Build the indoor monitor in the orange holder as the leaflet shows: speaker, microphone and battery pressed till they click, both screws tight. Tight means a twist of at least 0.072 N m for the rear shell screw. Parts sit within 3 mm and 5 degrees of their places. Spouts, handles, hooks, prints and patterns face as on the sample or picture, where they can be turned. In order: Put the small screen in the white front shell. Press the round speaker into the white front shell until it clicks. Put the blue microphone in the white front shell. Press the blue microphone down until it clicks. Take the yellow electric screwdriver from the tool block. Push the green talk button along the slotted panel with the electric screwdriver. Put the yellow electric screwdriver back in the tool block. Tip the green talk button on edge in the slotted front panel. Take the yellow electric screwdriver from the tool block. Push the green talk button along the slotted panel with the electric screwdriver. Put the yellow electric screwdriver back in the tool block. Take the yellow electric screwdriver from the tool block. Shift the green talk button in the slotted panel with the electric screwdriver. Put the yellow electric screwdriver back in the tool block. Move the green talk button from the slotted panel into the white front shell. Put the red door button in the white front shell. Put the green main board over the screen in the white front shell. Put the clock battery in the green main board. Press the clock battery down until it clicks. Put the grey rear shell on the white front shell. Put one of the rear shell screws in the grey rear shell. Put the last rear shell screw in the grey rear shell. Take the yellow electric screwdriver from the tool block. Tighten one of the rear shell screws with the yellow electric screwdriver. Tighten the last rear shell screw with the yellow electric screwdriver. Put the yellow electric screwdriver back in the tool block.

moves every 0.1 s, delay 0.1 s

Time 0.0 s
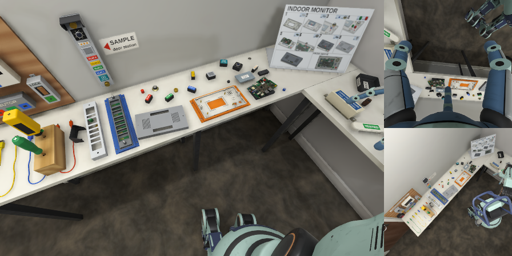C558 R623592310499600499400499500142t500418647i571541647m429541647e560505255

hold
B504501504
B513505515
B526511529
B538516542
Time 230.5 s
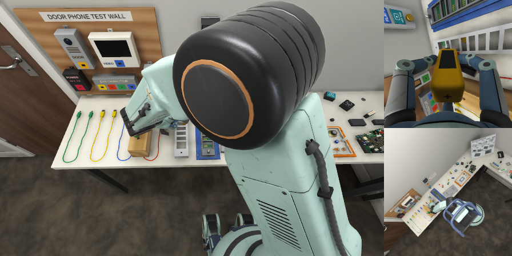C558 R479640351525574562441563450041t500470645i526514645m477512645e510526280

Rt501530485
R503493501497500501500t501530485
R505486503492500503500t501530485i467470473
R507480506487500505500t501530485
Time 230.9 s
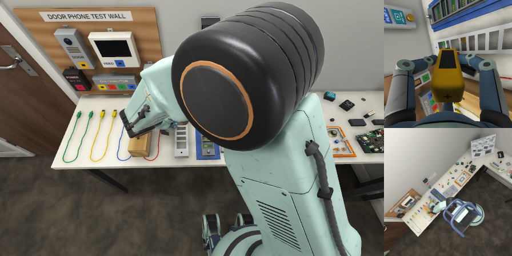C558 R480637351524577559440559447041t500470645i526514645m477512645e512524279

R508477510485500507500t501530485i468471474
R509475513485500507500t501530485
R510476515485500507500t501530485
R509478519484500507500t501530485
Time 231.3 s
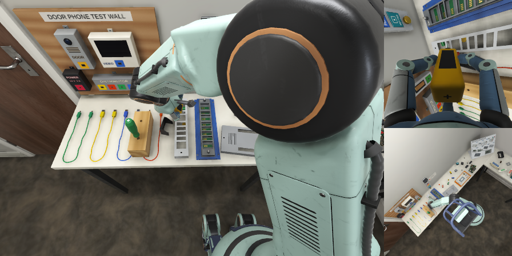C558 R483629355517589542435542437041t500470645i526514645m477512645e520520278

R509481523483500506500t501530485
R509486528483500506500t501530485
R509491532483499507500t501530485
R508496532484499506500t501530485i467470473
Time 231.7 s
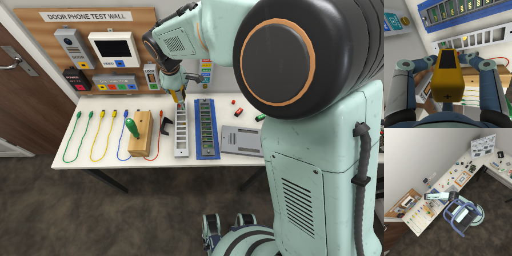C558 R487622366506599515431515429041t500470645i526514645m477512645e525526288

R506499531485500505500t501530485
R504502525488500503500t501530485
R502504519491500502500t501530485i468471474
R501502510495500501500t501530485
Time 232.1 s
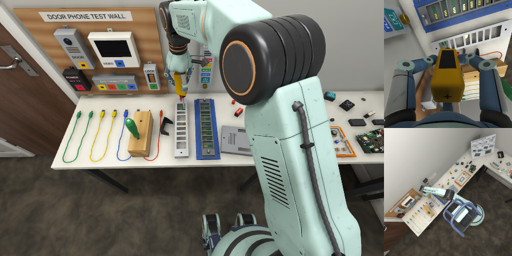C559 R489622376501600497431499428041t500470645i526514645m477512645e524537299

Rt501530485i467471473
Rt501530485i467470473
Rt501530485
Rt501530485
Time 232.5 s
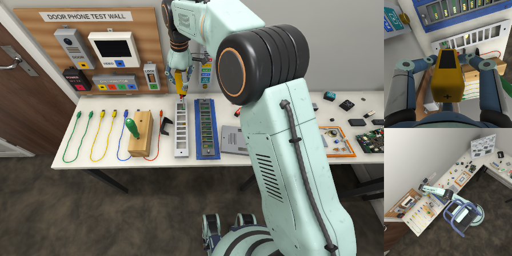C558 R489622378500600494431496428041t500470645i526514645m477512645e524542303

Rt501530485
Rt501530485
Rt501530485
Rt501530485
Rt501530485
R499500499501500500500t501530485
R496500496505500500500t501530485
R493500493509500500500t501530485
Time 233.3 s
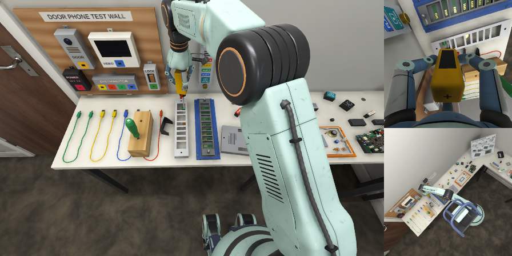C559 R489623377500600496431497428041t500470645i526514645m477512645e524540301

R491502496507500500500t501530485
R490505503t501530485
R492510506t501530485
R496512505t501530485
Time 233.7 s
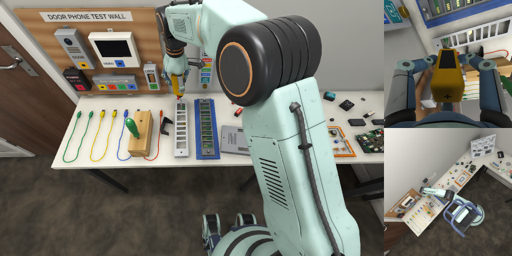C558 R485625377500600504431503428041t500470645i526514645m477512645e522539300

R499510502t501530485
R501508500t501530485
R502505500t501530485
R503502500t501530485
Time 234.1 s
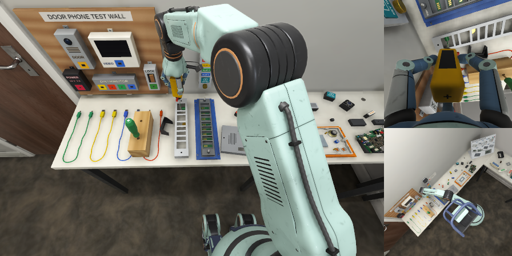C558 R485629378500600504431503428041t500470645i526514645m477512645e522540301

R503500500t501530485
R502499500t501530485
R502499500t501530485
Rt501530485
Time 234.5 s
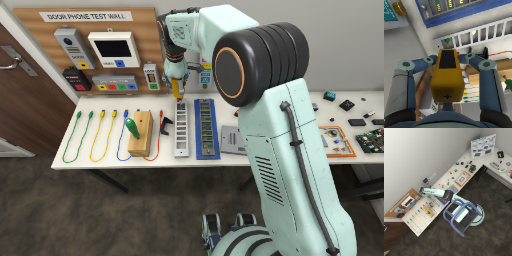C558 R486629378500600504431503428041t500470645i526514645m477512645e522540301

R501499501t501530485
R501499501t501530485
R502499500t501530485
Rt501530485
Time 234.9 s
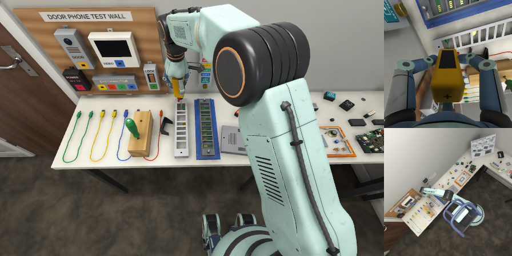C558 R486629378500600504431503428041t500470645i526514645m477512645e522540301

R501499500t501530485
Rt501530485
Rt501530485
Rt501530485
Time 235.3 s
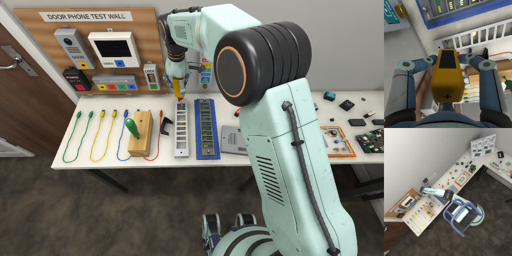C558 R487629378500600504431503428041t500470645i526514645m477512645e523540301

Rt501530485
Rt501530485
Rt501530485
Rt501530485
Rt501530485
Rt501530485
Rt501530485
Rt501530485
Rt501530485
Rt501530485
R498496500t501530485
R496490500t501530485
R496481499t501530485
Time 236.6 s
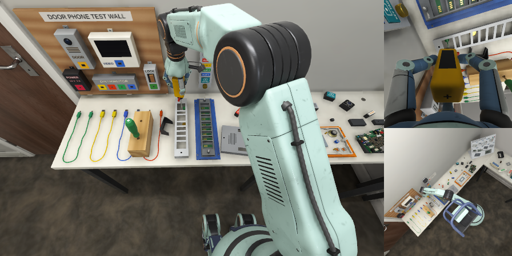C559 R486627378500600504431503428041t500470645i526514645m477512645e522540301

R497473497t501530485i468471474
R495465494t501530485
R491461491500502501500t501530485
R486465488500507501500t501530485i467470473
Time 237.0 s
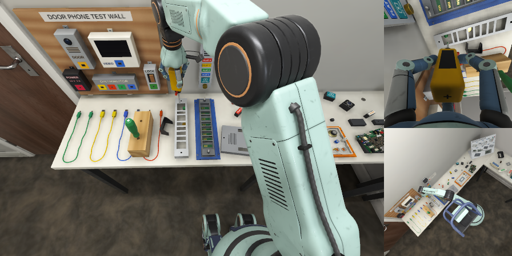C558 R483613376500600504430503429041t500470645i526514645m477512645e522535297

R482473486499513500500t501530485
R481484486499516500500t501530485
R481493487500518501500t501530485i468471474
R482498488500519501500t501530485
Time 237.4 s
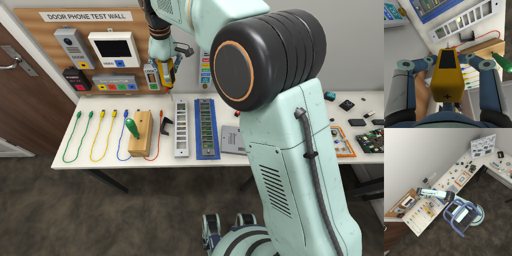C559 R475606370500600504416502446041t500470645i526514645m477512645e520533294

R482499488499519501500t501530485i467470473
R482500489499518501500t501530485
R482500489499518501500t501530485
R482500489500518501500t501530485i468471474m516487491
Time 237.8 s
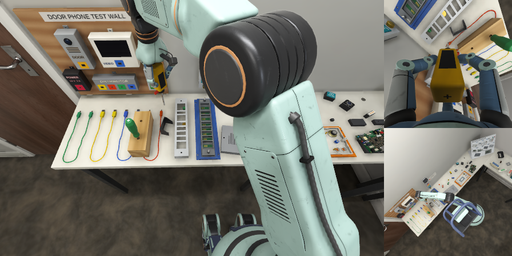C558 R468606366500600503405501469041t500470645i526514645m477512645e517533293

R482500488500518501500t501530485
R483500488499518501500t501530485i467470473
R482500488499519501500t501530485
R482500489500519501500t501530485
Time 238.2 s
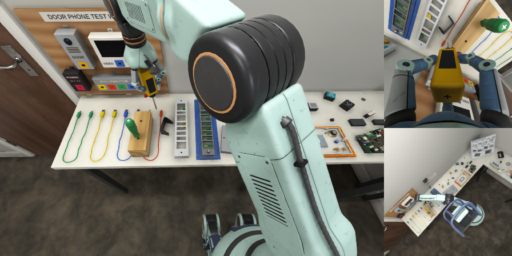C558 R459606360500600503400500500041t500470645i526514645m477512645e513534291

R482500489500518501500t501530485
R482500489499518501500t501530485i468471474
R482500488499519501500t501530485
R482499489500519500500t501530485i467470473
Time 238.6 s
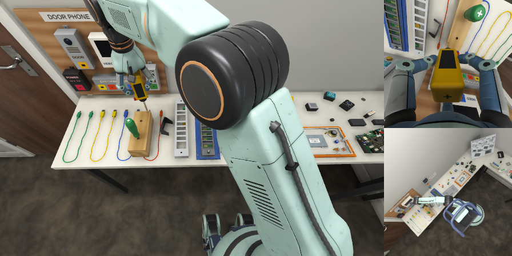C559 R451606356500600502404499528041t500470645i526514645m477512645e509535289

R483499489500517500500t501530485
R486500491500514501500t501530485
R490500494500510501500t501530485i468471474
R496500497499505500500t501530485
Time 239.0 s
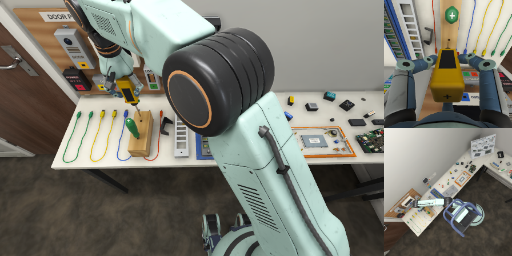C558 R445606352500600503412499548041t500470645i526514645m477512645e506536288

R499499499t501530485
Rt501530485i467470473
Rt501530485
Rt501530485
Rt501530485i468471474
Rt501530485
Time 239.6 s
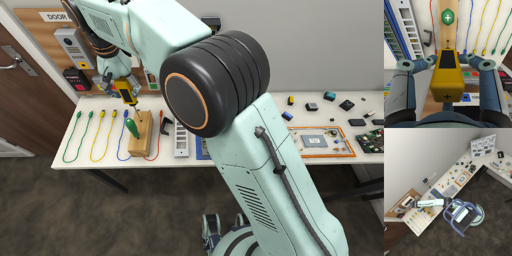C558 R445606352500600502413499549041t500470645i526514645m477512645e505536288

Rt501530485
R500500500t501530485i467470473
R500504500501500500500t501530485
R500509500t501530485
R500512500t501530485i468471474
R501514501t501530485
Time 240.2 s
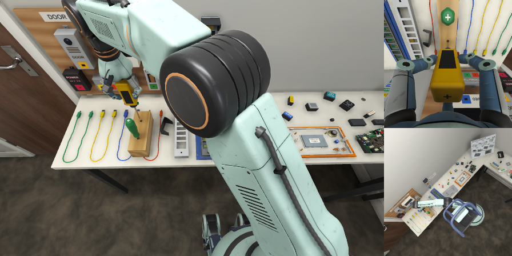C558 R445609352500600503413499549041t500470645i526514645m477512645e505536288

R500513501t501530485
R500513500t501530485i467470473
R500517500t501530485
R500522500t501530485
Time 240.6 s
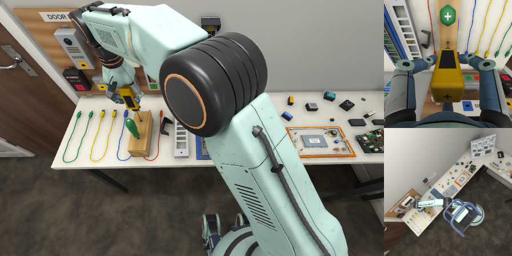C558 R445615352500600503413499549041t500470645i526514645m477512645e505537289

R500524500t501530485i468471474
R500523500t501530485
R500519500t501530485
R500513500t501530485i467470473
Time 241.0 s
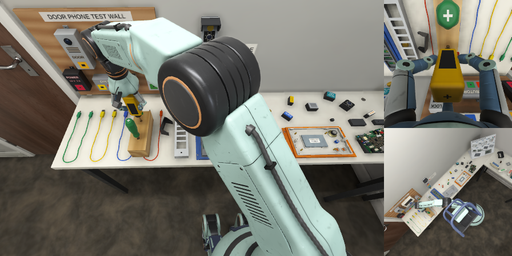C558 R445625352500600503413499549041t500470645i526514645m477512645e504539290

R500506500t501530485
Rt501530485i468470474
Rt501530485m517487491
Rt501530485
R500500499t501523490i471478481m513490494
Rt500508497i490491496m504497498
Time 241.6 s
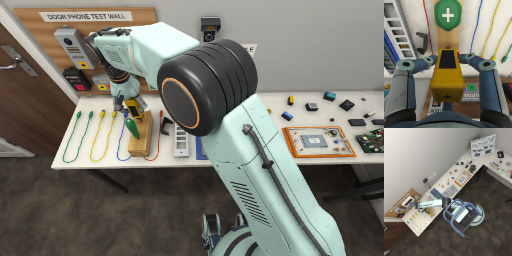C558 R445628352500600503413499549041t500470645i526514645m477512645e503540291

Rt500499500i501500500m499500500
Rt500497500i503501500m498502500
Rt500497500i504501500m497502500
hold
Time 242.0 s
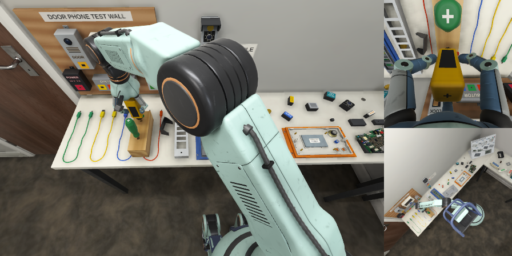C558 R445628352500600503413499549047t500466645i529516646m475514645e503540291

hold
Ri501501500m496503500
Rt500494501i505504501m492506501
R500497500t500489501i509507501m488508501
R500492500
